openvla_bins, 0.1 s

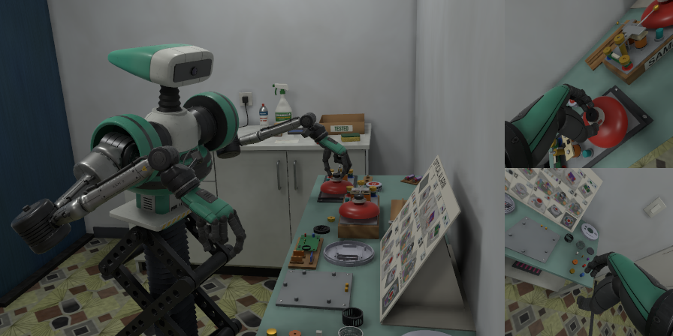R -66 167 1088, 7 96 28, 91 5 -40, 49, tips 15 14 124, 24 79 125, 6 79 125, -10 40 66, -21 39 60. L 309 19 1908, 6 96 28, -93 -5 37, 32, tips 15 -24 124, 24 -71 126, 6 -70 125, -9 -40 61, -22 -40 55. Base. Camera 648, -7 -96 -28

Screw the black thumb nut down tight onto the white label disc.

128 128 128 128 128 128 132 128 128 128 128 128 128 128 128 128 128 128 128 128 128 128 128 128 128 125 85 117 88 128 128 128 128 128 128 128 128 128 128 128 130 128 128 129 128 128 128
